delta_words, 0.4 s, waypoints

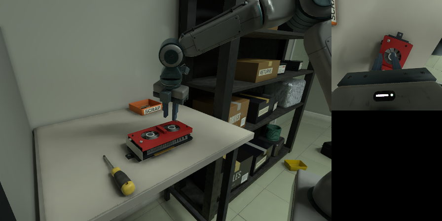R 17 236 580, 0 97 24, 86 12 -49, 24. Base. Camera 332, 0 35 94, 100 0 0

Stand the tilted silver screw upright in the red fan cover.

R right 13 down 1 away 18 tipnear 6 cw 30 tipleft 4 B500500500
